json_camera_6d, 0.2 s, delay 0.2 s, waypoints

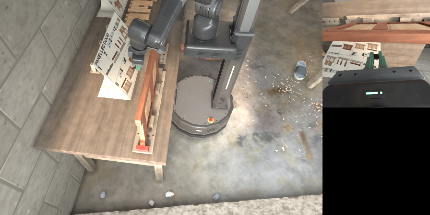R -103 -188 1055, -11 41 91, -7 91 -42, 13. Base. Camera 1849, -2 -55 -83
{"arm": {"position": [-0.103, -0.188, 1.055], "rotation": [0.991, 0.111, 0.070, -0.072, 0.906, -0.417], "gripper": 0.013}, "base": [0.000, 0.000, 0.000]}

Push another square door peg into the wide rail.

{"arm": {"position": [-0.073, -0.124, 0.988], "rotation": [0.938, 0.224, 0.265, -0.090, 0.895, -0.437], "gripper": 0.000}, "base": [0.000, 0.000, 0.000]}
